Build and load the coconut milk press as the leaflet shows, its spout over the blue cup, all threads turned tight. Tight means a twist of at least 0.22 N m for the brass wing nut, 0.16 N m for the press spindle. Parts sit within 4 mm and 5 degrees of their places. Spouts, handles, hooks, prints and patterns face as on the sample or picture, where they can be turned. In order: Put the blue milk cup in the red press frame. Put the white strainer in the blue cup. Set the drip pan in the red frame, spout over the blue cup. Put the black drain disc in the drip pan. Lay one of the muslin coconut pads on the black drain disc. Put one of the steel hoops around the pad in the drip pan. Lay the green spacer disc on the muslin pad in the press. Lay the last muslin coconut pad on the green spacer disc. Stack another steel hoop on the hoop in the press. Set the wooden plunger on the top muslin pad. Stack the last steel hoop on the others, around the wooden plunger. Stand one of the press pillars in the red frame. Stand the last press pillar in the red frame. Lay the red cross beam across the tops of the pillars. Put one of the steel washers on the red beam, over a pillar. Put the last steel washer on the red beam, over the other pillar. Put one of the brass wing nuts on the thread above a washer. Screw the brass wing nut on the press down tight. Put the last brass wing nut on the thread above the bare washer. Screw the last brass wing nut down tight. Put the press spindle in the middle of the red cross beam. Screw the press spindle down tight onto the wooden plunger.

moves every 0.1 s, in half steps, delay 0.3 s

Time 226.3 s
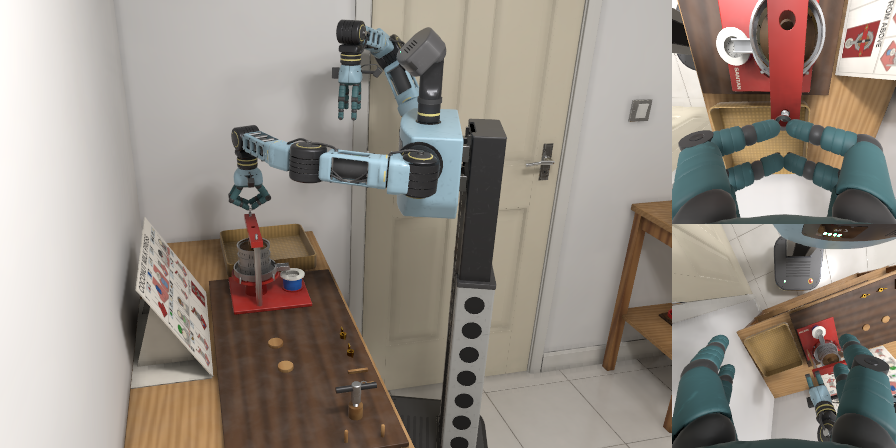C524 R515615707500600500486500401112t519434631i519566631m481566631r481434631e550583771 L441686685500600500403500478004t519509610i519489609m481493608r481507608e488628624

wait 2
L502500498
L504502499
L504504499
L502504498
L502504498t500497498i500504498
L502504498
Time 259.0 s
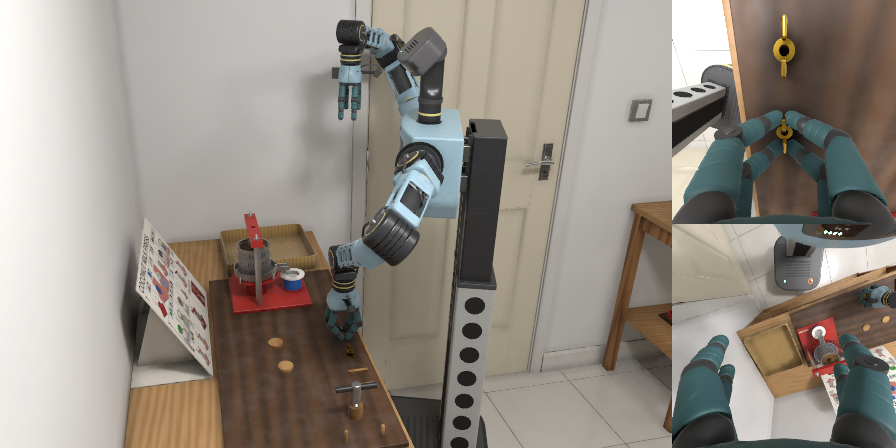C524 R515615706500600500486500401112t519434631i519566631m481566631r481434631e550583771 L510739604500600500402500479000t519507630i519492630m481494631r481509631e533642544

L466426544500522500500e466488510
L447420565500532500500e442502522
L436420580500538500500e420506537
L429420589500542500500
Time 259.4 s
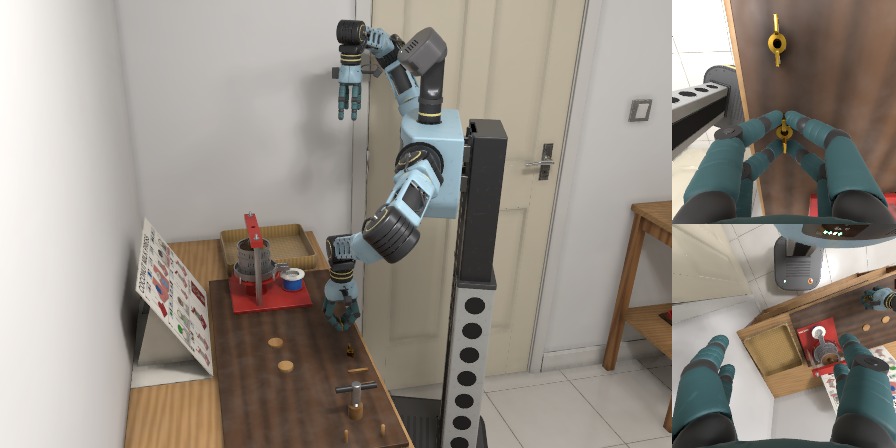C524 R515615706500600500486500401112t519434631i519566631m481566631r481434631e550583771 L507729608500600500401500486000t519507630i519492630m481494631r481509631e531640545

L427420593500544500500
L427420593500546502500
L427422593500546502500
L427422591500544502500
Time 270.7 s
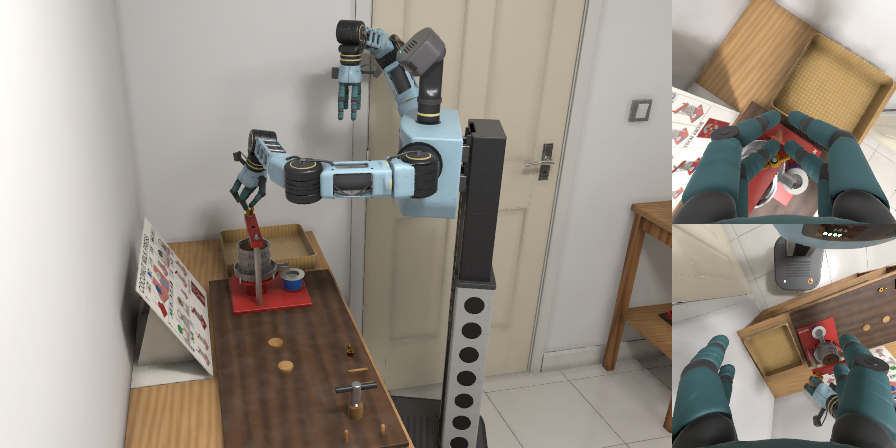C524 R515615707500600500486500401112t519434631i519566631m481566631r481434631e550583771 L440680689471591528569500572007t519512631i519489631m481488631r481511631e486632603

L514502454r500497499
L497502447
L479502447
L464502453m500495501
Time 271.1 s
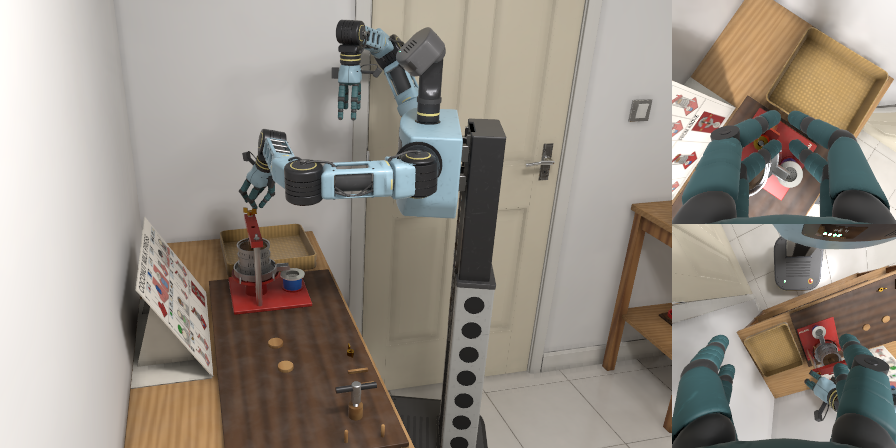C524 R515615707500600500486500401112t519434631i519566631m481566631r481434631e550583771 L445680686471591528569500572007t519512631i519489631m481492630r481513631e487632597

L456502466
L454500482m500494502
L460498500m500497501
L468498516m500499500r500499500
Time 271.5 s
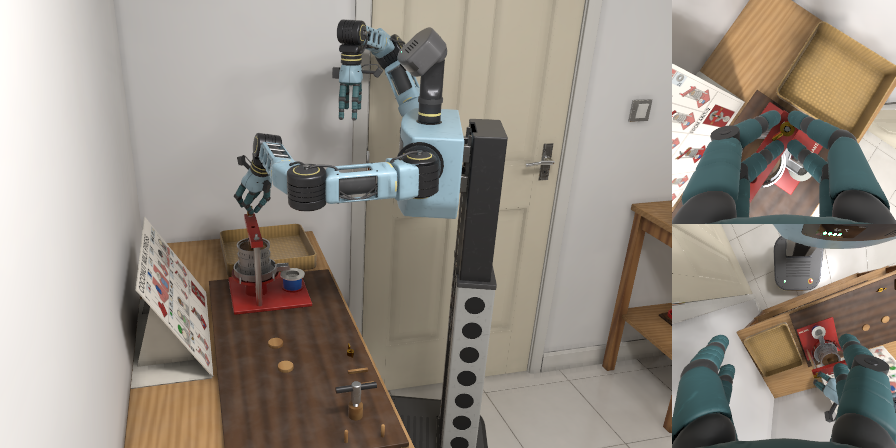C524 R515615707500600500486500401112t519434631i519566631m481566631r481434631e550583771 L440680677471591528569499572007t519512631i519489631m481490630r481512631e488633592

L480498532m500501500
L494498542r500499500
L512500548
L527500550
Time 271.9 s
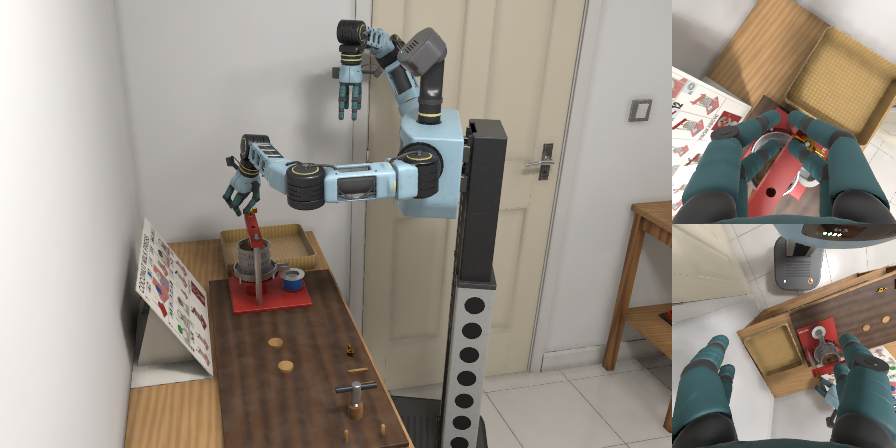C524 R515615706500600500486500401112t519434631i519566631m481566631r481434631e550583771 L433680679472592528569499572007t519512631i519489631m481488631r481510630e487633597

L540500544r500507503
L550500535r500510504
L550500515r500510504e501494494
L547500498e500490484
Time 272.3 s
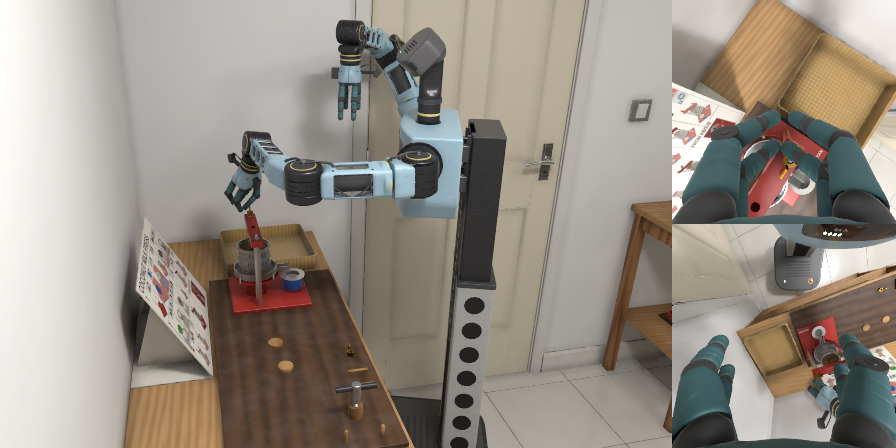C524 R515615707500600500486500401112t519434631i519566631m481566631r481434631e550583771 L436680687471592528569500572007t519512631i519489631m481489631r481505629e486633603

L535500479r500501500e504494472
L525502465r500498499
L511500453
L493502447
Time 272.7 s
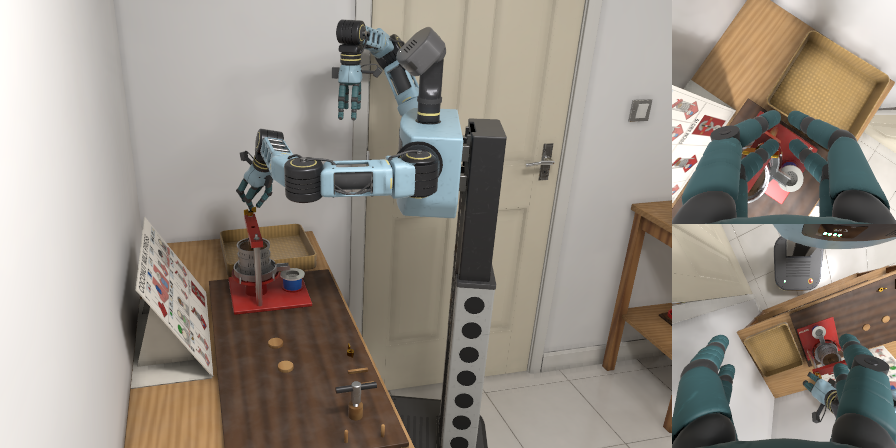C524 R515615707500600500486500401112t519434631i519566631m481566631r481434631e550584771 L444680689470591528569500572007t519512631i519489631m481488631r481514632e486631601

L475502448
L462502454m500495502
L454500469m500494502
L456500486m500494502
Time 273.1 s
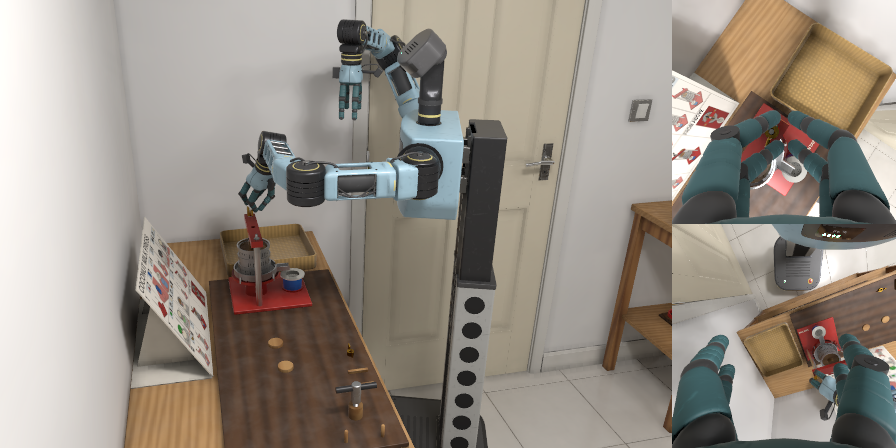C524 R516615707500600500486500401112t519434631i519566631m481566631r481434631e550584770 L444680680471591528569500572007t519512631i519489631m481493630r481512631e488632594

L463498505m500498501
L471500520
L483500534r500497499
L496500544
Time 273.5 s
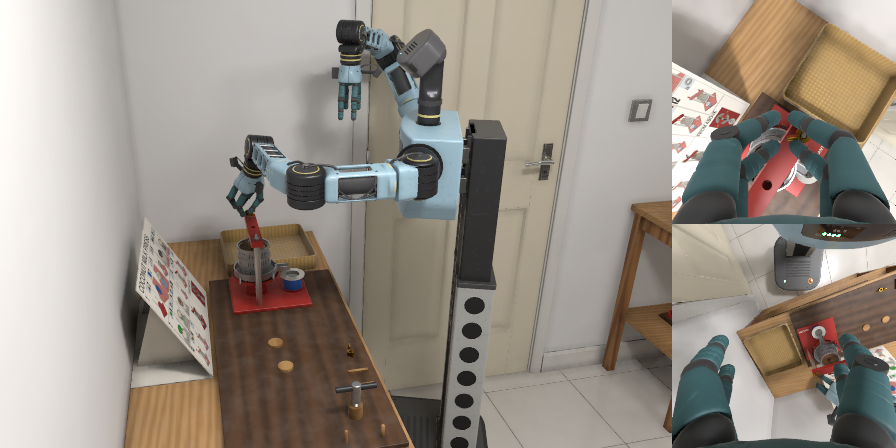C524 R515615706500600500486500401112t519434631i519566631m481566631r481434631e550584770 L436680677472592528569499572007t519512631i519489631m481487631r481514632e488632594

L516498549m500501499
L532500549r500505502
L545500542r500508503
L550500531r500510504
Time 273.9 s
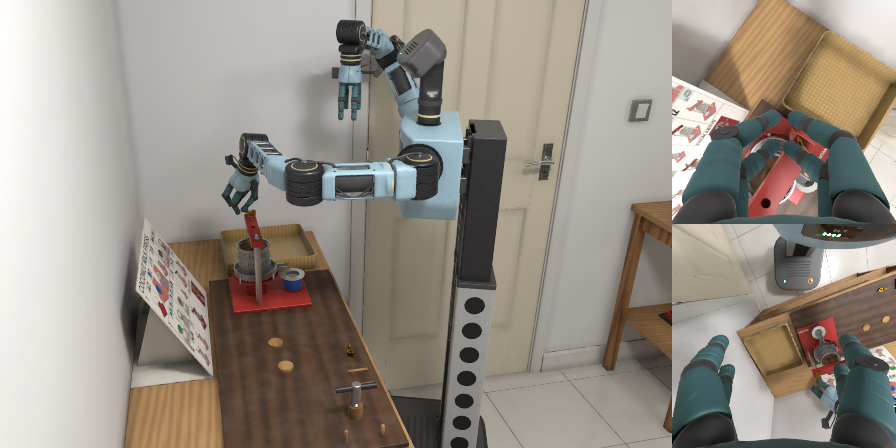C524 R515615706500600500486500401112t519434631i519566631m481566631r481434631e550584770 L434680683471592528569499572007t519512631i519489631m481488632r481505628e486632601

L549500511r500509503
L544498492r500503501
L532500474m500501500r500499500
L522502461
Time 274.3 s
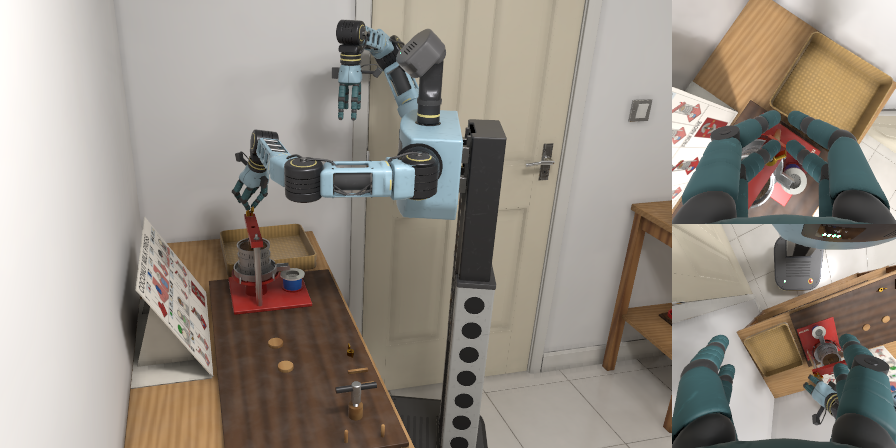C524 R515615707500600500486500401112t519434631i519566631m481566631r481434631e550584770 L441680689471591528569500572007t519512631i519489631m481487631r481513631e486632602

L505502450m500501500
L489502448m500498501
L472502452
L461502458m500494502
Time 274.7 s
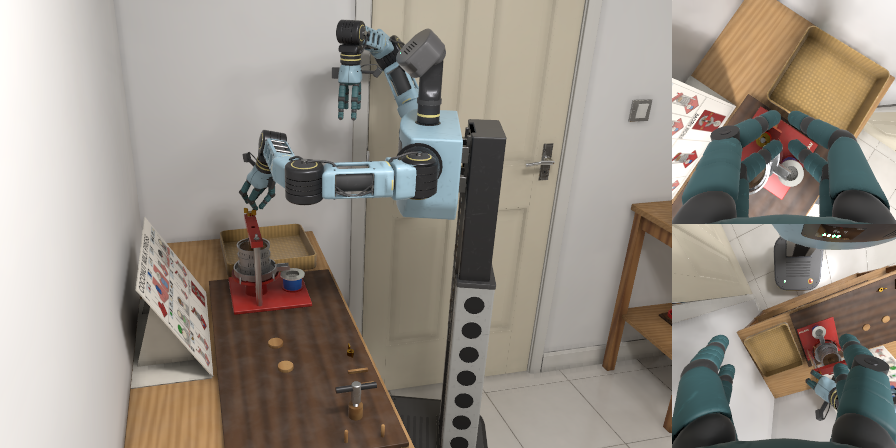C524 R515615707500600500486500401112t519434631i519566631m481566631r481434631e550584770 L445680684471591528569500572007t519512631i519489631m481492630r481512631e487632596

L459500472
L468500485m500493502
L483498494m500498501
Lm500501500
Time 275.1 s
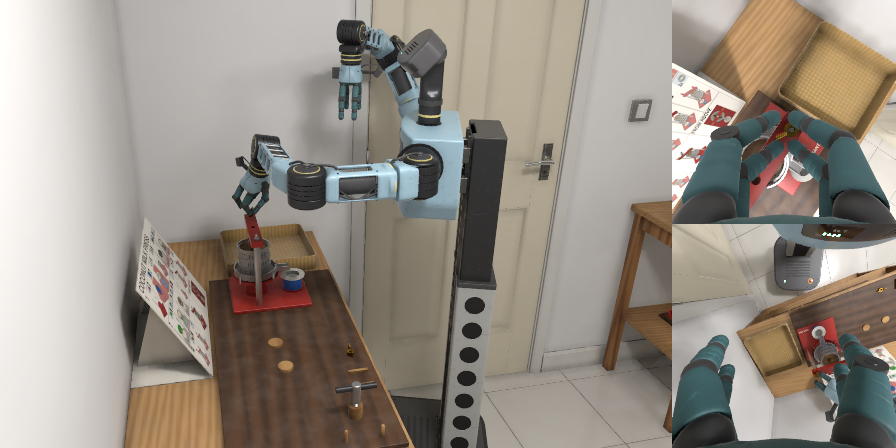C524 R515615707500600500486500401112t519434631i519566631m481566631r481434631e550584770 L439680677471591528569499572007t519512631i519489631m481489631r481512631e488632592

Lr500497499
Lr500496498
Lr500495498
Lr500494498
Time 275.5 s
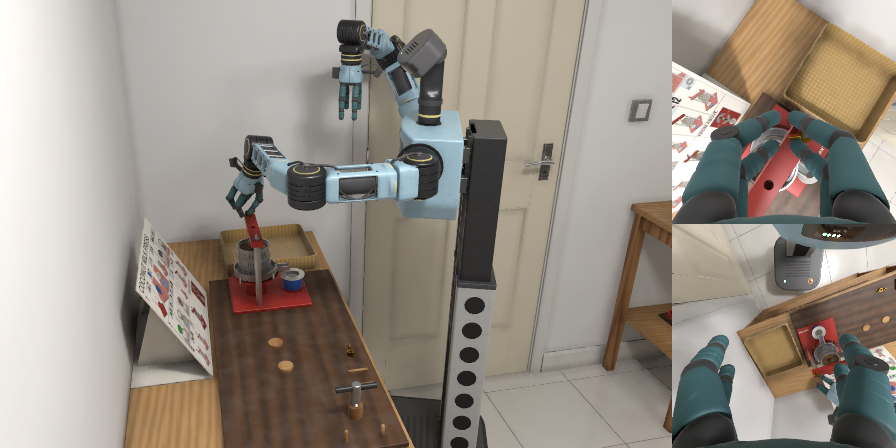C524 R515615707500600500486500401112t519434631i519566631m481566631r481434631e550584770 L437680676471592528569499572007t519512631i519489631m481488631r481515632e488632593

L500496502t500509500i500490500m500491499r500505498
L500486502m500490500r500507498
L499480504498490500500r500509498
L505478509495468495500r500508499
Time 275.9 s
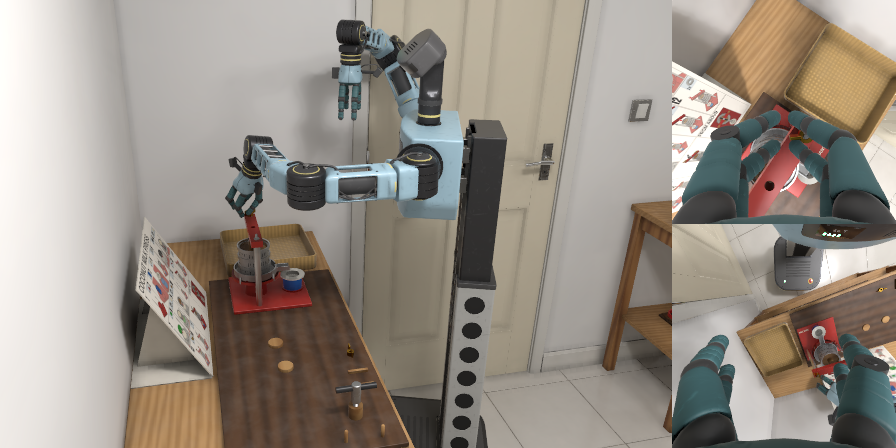C524 R515615707500600500486500401112t519434631i519566631m481566631r481434631e550584770 L436680676471592528569499572009t519513631i519487631m481488631r481513631e488632593

L509482511492442487500r500507500
L512490516491418481500r500504501
L514498514489402474500r500500502
L514502512492396473500r500498502
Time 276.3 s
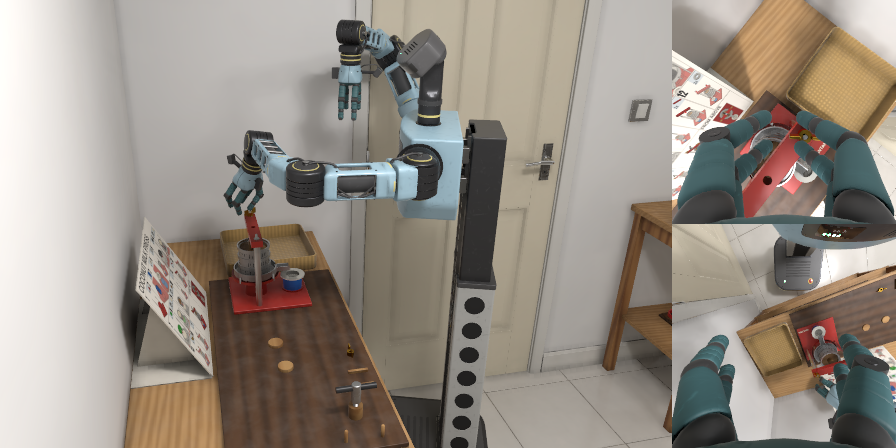C524 R515615706500600500486500401112t519434631i519566631m481566631r481434631e550584770 L436677677471593521556499583025t519521631i519479631m481479631r481522629e487630597

L515502510498394471500
L515502510502394472500
L515502508508394473500r500499500
L513502508511398475500
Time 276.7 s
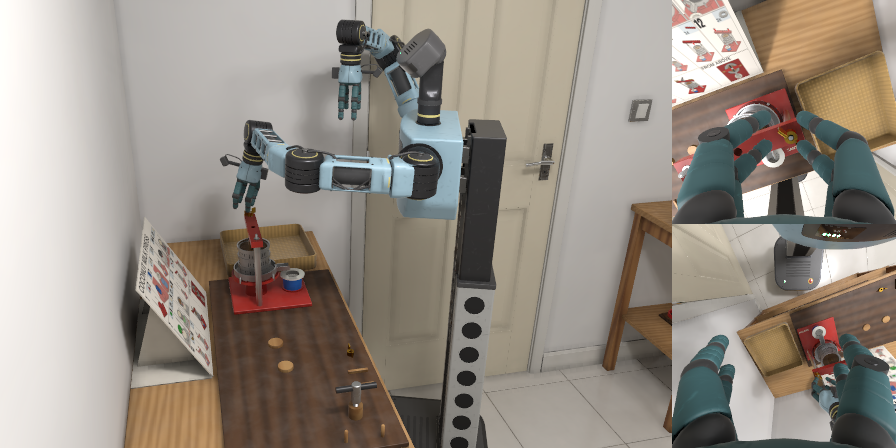C524 R515615707500600500486500401112t519434631i519566631m481566631r481434631e550584770 L439678679481598500497499600026t519521631i519479631m481479631r481522631e486628611

L511502506511416481500
L508502501508450489500
hold
hold
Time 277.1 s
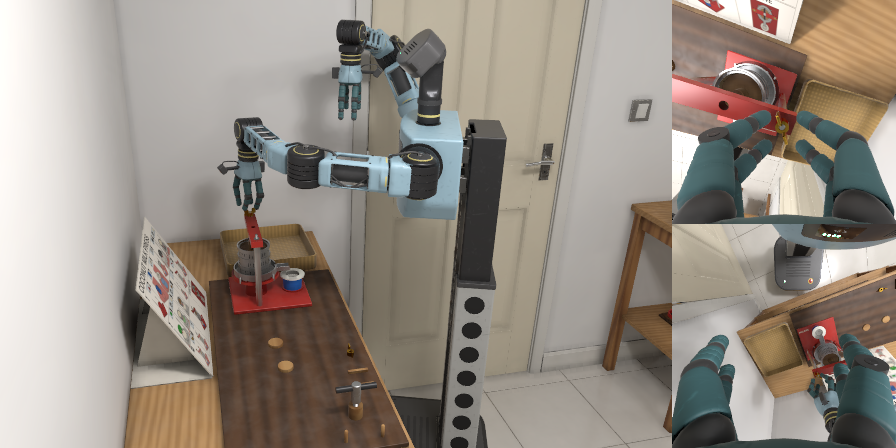C524 R515615707500600500486500401112t519434631i519566631m481566631r481434631e550584770 L441678680498600499438500579026t519521631i519479631m481479631r481521631e487629619

hold
hold
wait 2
L502506498t500496500i500505500m500505500r500495500
L505516497
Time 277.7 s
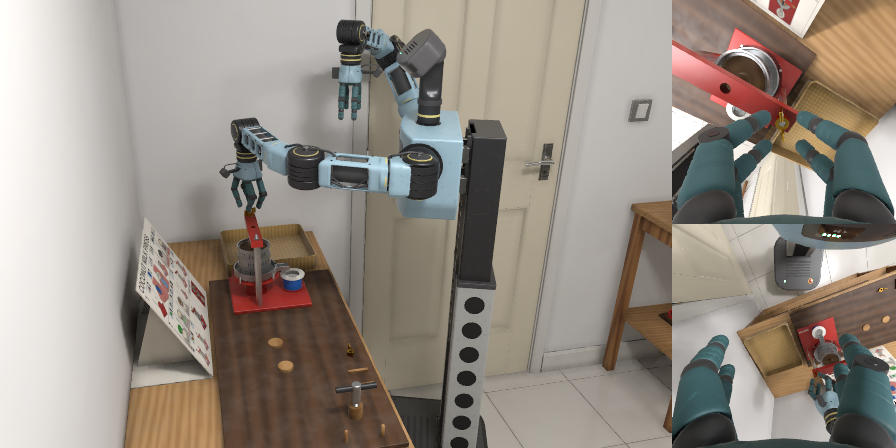C524 R515615707500600500486500401112t519434631i519566631m481566631r481434631e550584770 L441678681500600500432500573026t519521631i519479631m481479631r481521631e487630619

L505522497m500505500r500495500
L505520497t500496500i500505500m500505500r500495500
L503516496t500496500i500505500m500505500r500495500
L503510496m500505500r500495500
Lt500496500i500505500m500505500r500495500
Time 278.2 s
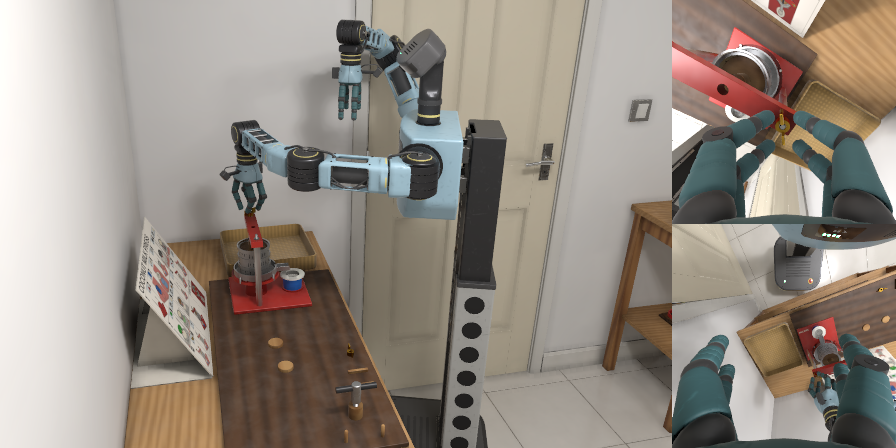C524 R515615707500600500486500401112t519434631i519566631m481566631r481434631e550584770 L442681680500600500432500573017t519517631i519483631m481483631r481517631e487631618

Lt500496500i500505500m500505500r500495500
Lt500496500i500505500m500505500r500495500
Lt500496500i500499500m500505500r500494500
Lt500496501i500499500m500505500r500499500
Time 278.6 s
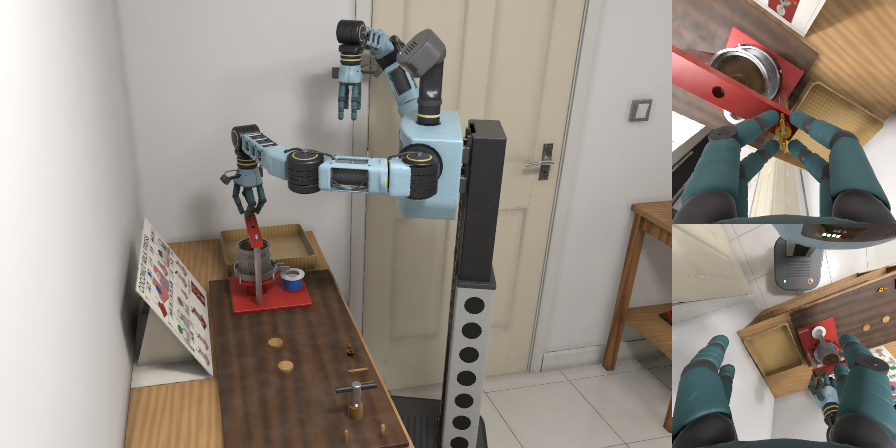C524 R515615707500600500486500401112t519434631i519566631m481566631r481434631e550584770 L442683680500600500432500573008t519512631i519488631m481489631r481511631e487632618

L502500498500508500500t500496500m500501499r500500499
L502500498500542500500i500501500m500502499r500497499
L502500498500582500500t500492496i500516493m500516492r500482492
L502500498500608500500t500484490i500530483m500529482r500468481
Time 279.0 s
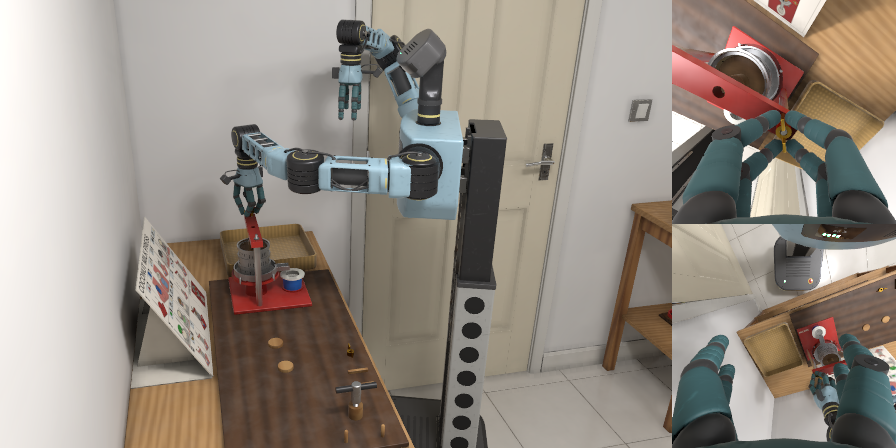C524 R515615707500600500486500401112t519434631i519566631m481566631r481434631e550584770 L442683680500600500432500573003t519508631i519488631m481492632r481509632e487632618

L502500498500618500500t500478485i500537473m500537473r500461471
L502498498500620500500t500479486i500535475m500536473
L502498498500620500500
L503498496500620500500
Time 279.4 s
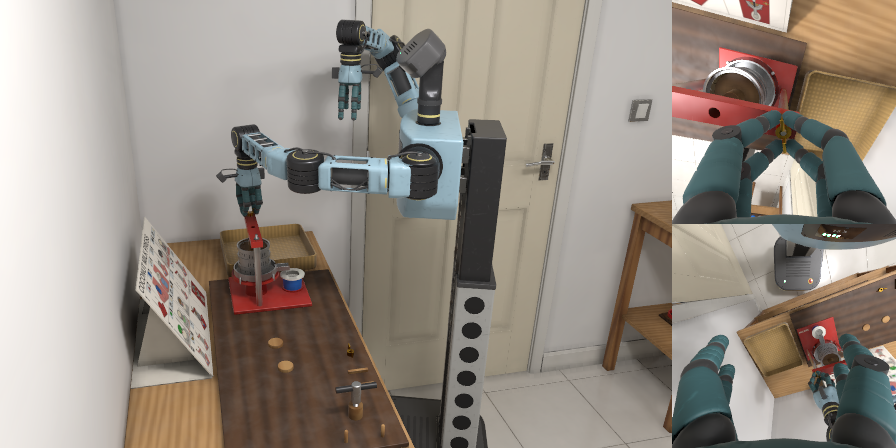C524 R515615707500600500486500401112t519434631i519566631m481566631r481434631e550584770 L442683680500600500475500597000t519505630i519491631m481494631r481508631e487632618

L503498496500620502500t500480487
L503498496502612502500
L503498496502600500500
L503498496500584500500
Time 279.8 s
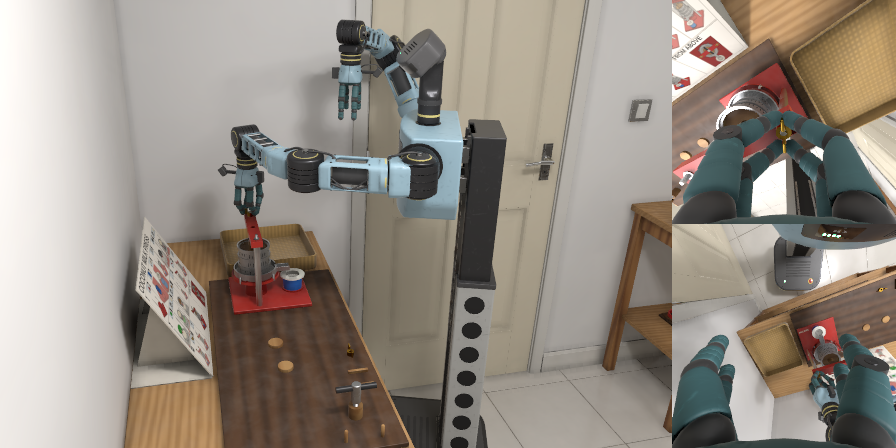C524 R515615707500600500486500401112t519434631i519566631m481566631r481434631e550584770 L442684681501600500548500588000t519505629i519491631m481494631r481508631e487631619

L503498496500572500500
L501498496500560500500
L501498496502550500500
L501498496502542500500
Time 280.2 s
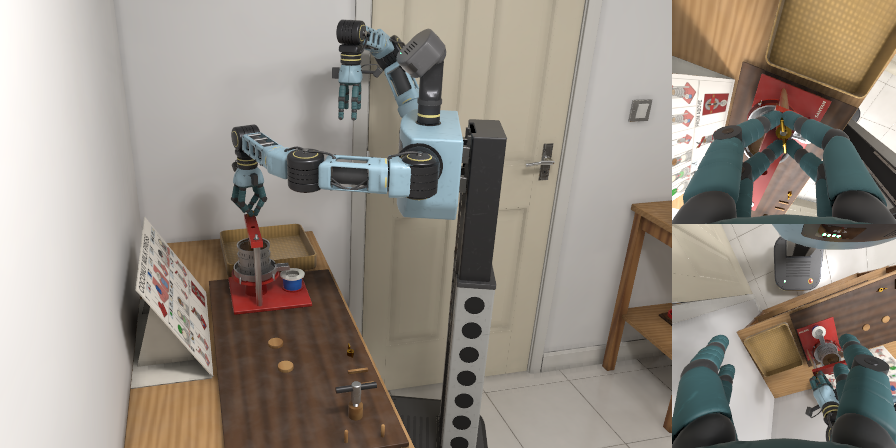C524 R515615707500600500486500401112t519434631i519566631m481566631r481434631e550584770 L442684681500600499589500545000t519505629i519491631m481495631r481508631e487631618

L501498496502536500500
L501498496500526500500
L501498496500516500500i500535475m500533475
L503498496500510500500
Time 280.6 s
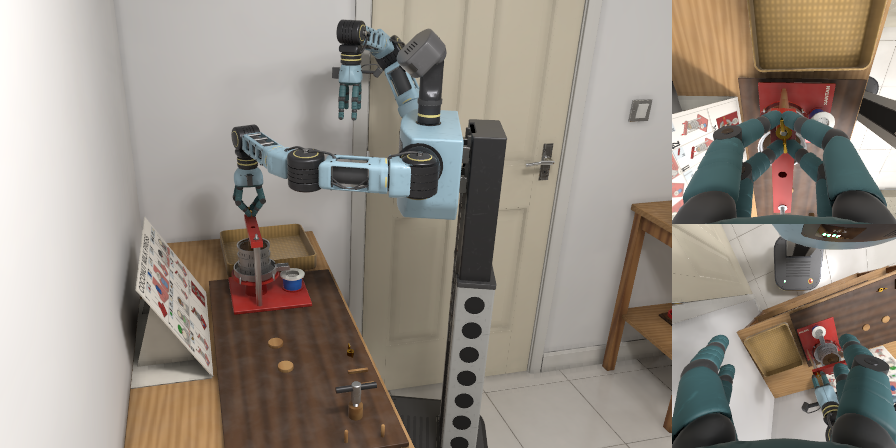C524 R515615707500600500486500401112t519434631i519566631m481566631r481434631e550584770 L442684681500600500599500517000t519504629i519491631m481495631r481509632e487631618

L503498496502510500500
L501498496502510500500
L501498496502510500500
hold
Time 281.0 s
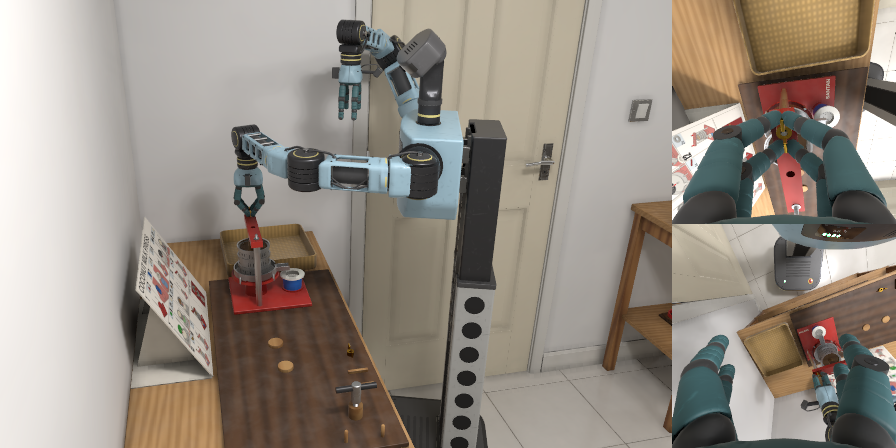C524 R515615707500600500486500401112t519434631i519566631m481566631r481434631e550584770 L442684681501600499600500507000t519504629i519491631m481495631r481509632e487631619

hold
hold
Lt500490495i500520490m500518490r500478489
Lt500499500i500499500m500499500r500499500
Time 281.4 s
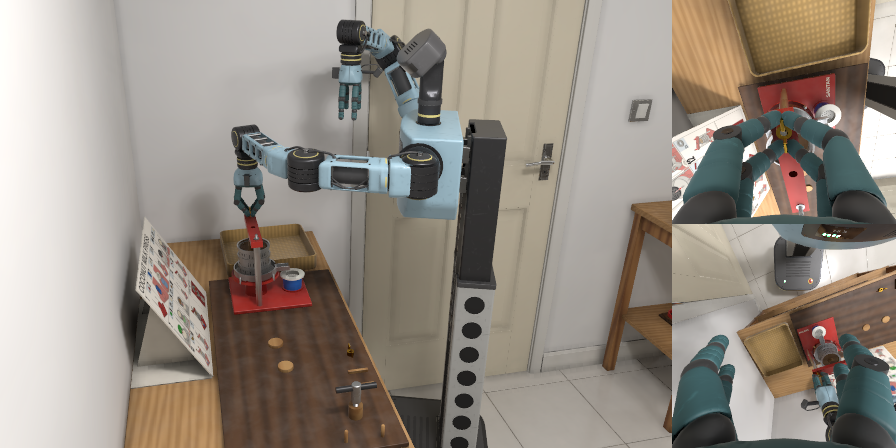C524 R515615707500600500486500401112t519434631i519566631m481566631r481434631e550584770 L442684680501600500600499503000t519504629i519491631m481496630r481509632e487631618

Lt500502500i500498500m500498500r500502500
Lt500504500i500496500m500496500r500504500
Lt500511500i500491500m500487500r500509499
Lt500523500i500481499m500479500r500518498
Lt500518501i500486500m500482500
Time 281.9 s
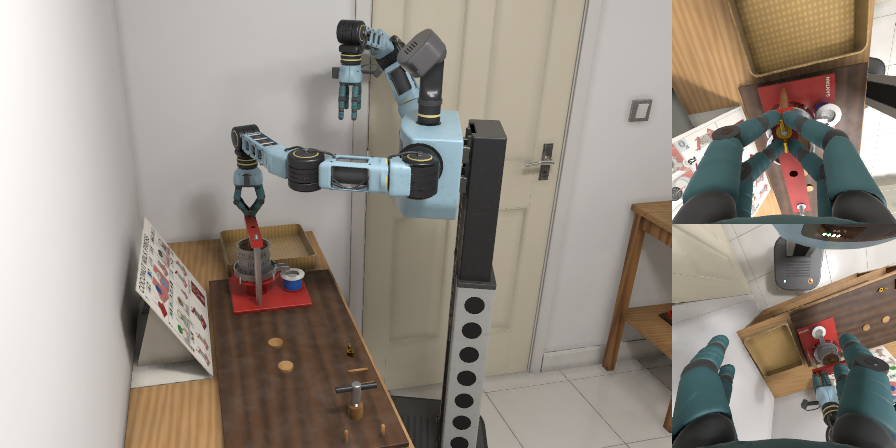C524 R515615707500600500486500401112t519434631i519566631m481566631r481434631e550584770 L442683680500600500600500502002t519506630i519488631m481494631r481512633e487631618

L504498499i500491500r500510499
Li500498500r500502500
hold
L502486498
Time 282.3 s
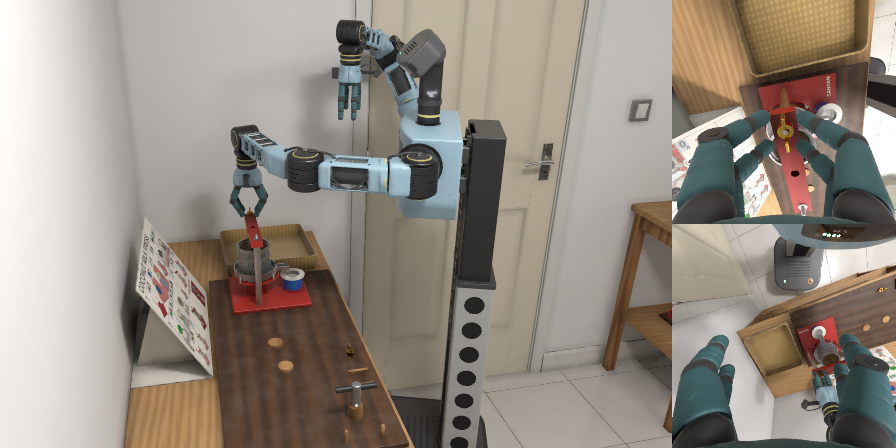C524 R515615707500600500486500401112t519434631i519566631m481566631r481434631e550584770 L442684680500600500600500502036t519526630i519474631m481476631r481527631e487631618

L502466498
L507440493
L512422486
L524426471500498500500
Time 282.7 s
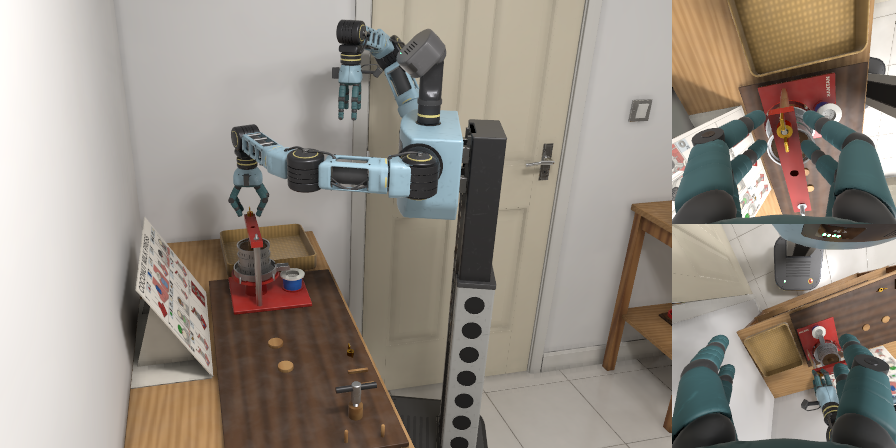C524 R515615707500600500486500401112t519434631i519566631m481566631r481434631e550584770 L442682680500600500600500502038t519527631i519473631m481473631r481527631e487630618

L537450453
L554486429498496500500
L569516407500494500500
L583540392500494500500
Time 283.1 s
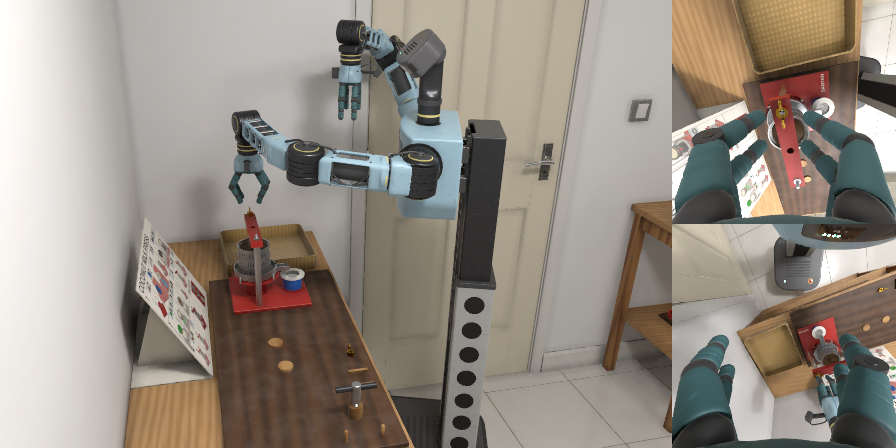C524 R515615707500600500486500401112t519434631i519566631m481566631r481434631e550584770 L444670677500600500600500503038t519527631i519473631m481473631r481527631e486625612

L590552385500494498500
L590558385498494498500
L588566389499494496500
L585572393499494496500
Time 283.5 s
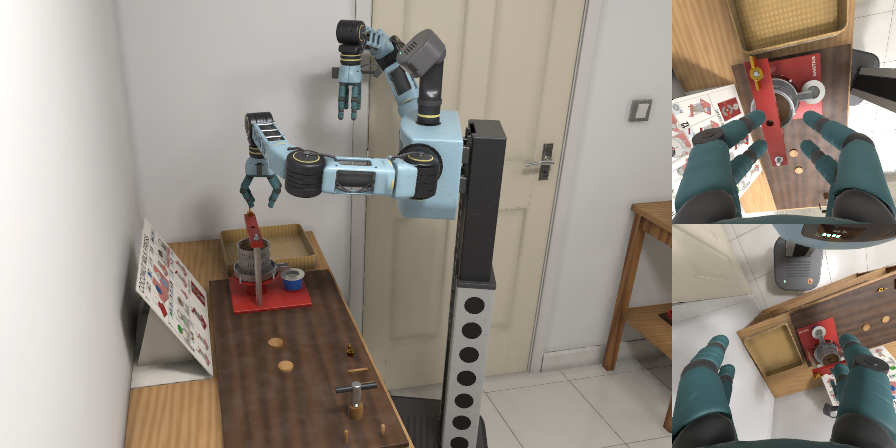C524 R515615707500600500486500401112t519434631i519566631m481566631r481434631e550584770 L456673661499600500600501506038t519527631i519473631m481473631r481527631e489629589

L585580397499494496500
L585584397498494498500
L583586398500494498500
L583584398500494498500e603510415
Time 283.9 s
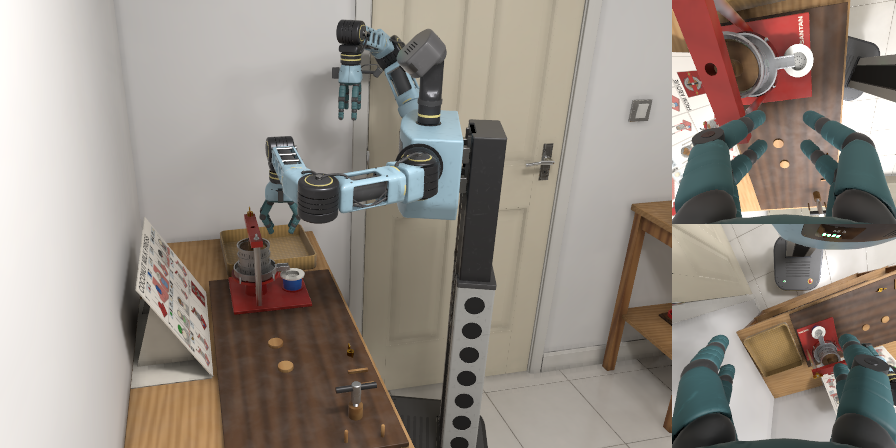C524 R515615707500600500486500401112t519434631i519566631m481566631r481434631e550584770 L471685641499600500600501509038t519527631i519473631m481473631r481527631e500634567

L582584400500494498500e609502424
L582584400498494498500
L582584400498494500500
L580582400498494500500
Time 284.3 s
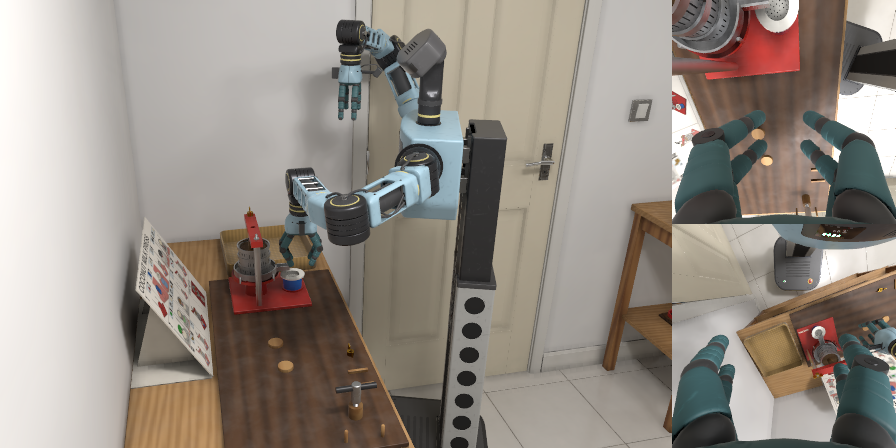C524 R515615706500600500486500401112t519434631i519566631m481566631r481434631e550583771 L485700622499600501599501513038t519527631i519473631m481473631r481527631e518637551

L580580402500494500500
L578578404500494500500
L575576407500494500500
L565564420
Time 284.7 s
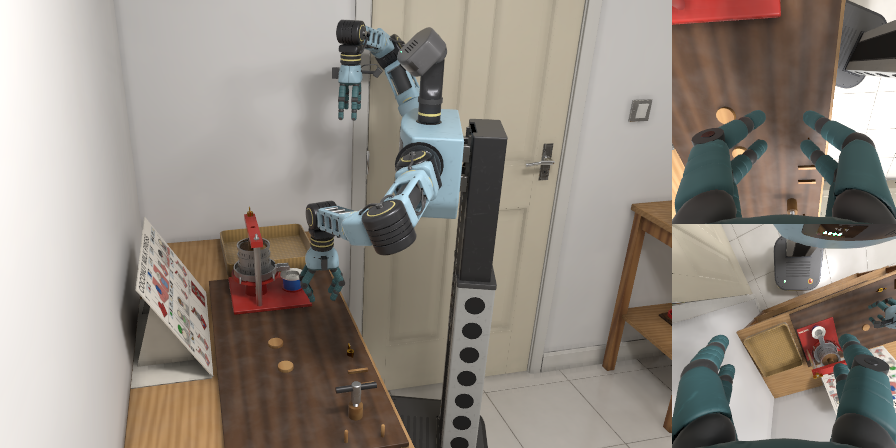C524 R515615706500600500486500401112t519434631i519566631m481566631r481434631e550583771 L501718602499600500599500517038t519527631i519473631m481473631r481527631e539634542

L551550438498496500500
L531532462
L517516482
hold
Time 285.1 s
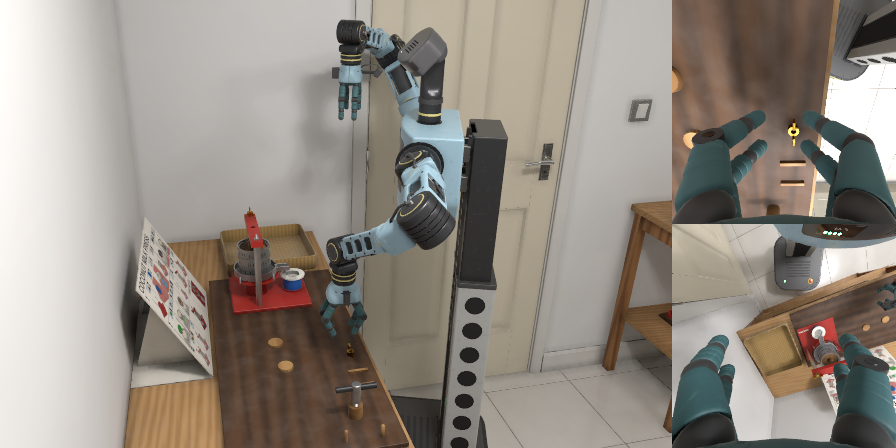C524 R515615706500600500486500401112t519434631i519566631m481566631r481434631e550583771 L512729588499600501598500520038t519527631i519473631m481473631r481527631e552629540

hold
hold
hold
hold
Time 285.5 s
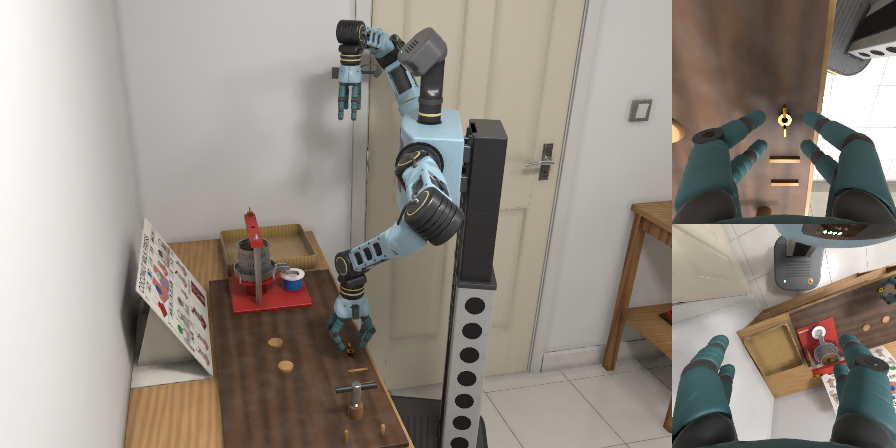C524 R515615706500600500486500401112t519434631i519566631m481566631r481434631e550583771 L514732584500600500598500521038t519527631i519473631m481473631r481527631e553628540

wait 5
L501498504
hold
hold
hold
L504510503t500496500i500505500m500505500r500495500
L504520503
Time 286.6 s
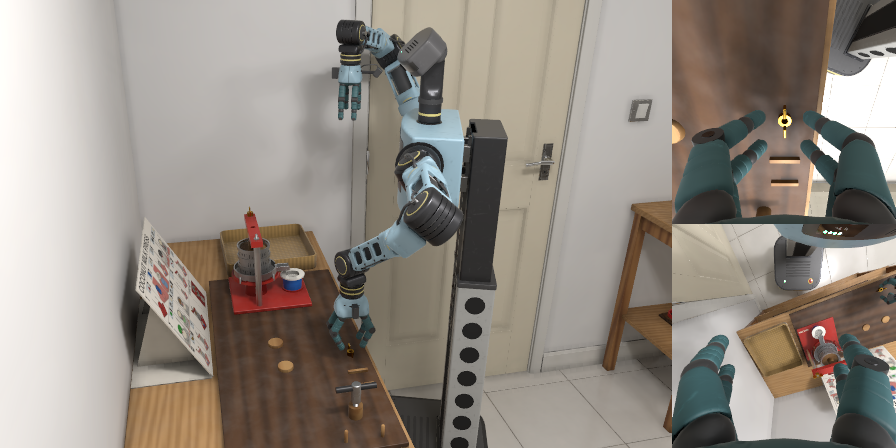C524 R515615706500600500486500401112t519434631i519566631m481566631r481434631e550583771 L514732584500600500598500521038t519527631i519473631m481473631r481527631e553628540

L504528503500498500500t500496500i500505500r500495500
L504528503t500496500i500505500m500505500r500495500
L502524502t500496500i500505500m500505500r500495500
L502516502t500496500i500505500r500495500
L502508500t500496500i500505500m500504500r500495500
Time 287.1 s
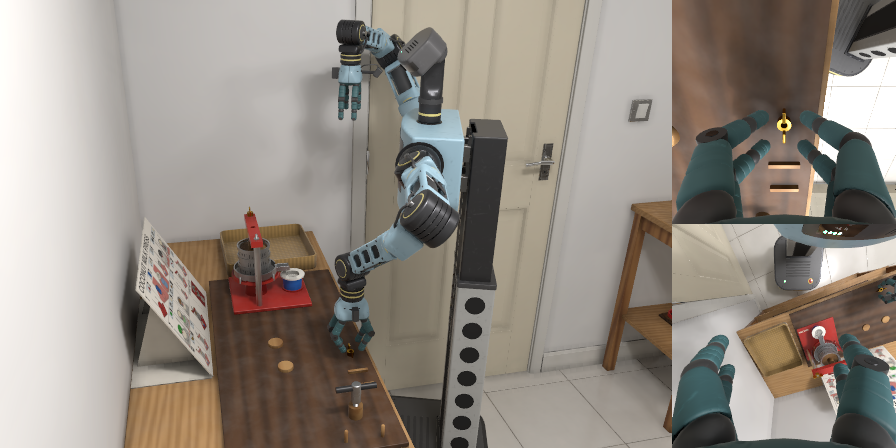C524 R515615706500600500486500401112t519434631i519566631m481566631r481434631e550583771 L514736585500600500598500521029t519523631i519478631m481477631r481522631e550630540

Lt500496500i500505500m500504500r500495500
Lt500496500i500505500m500504500r500495500
Lt500496500i500505500m500504500r500495500
Lt500496500i500505500m500504500r500495500
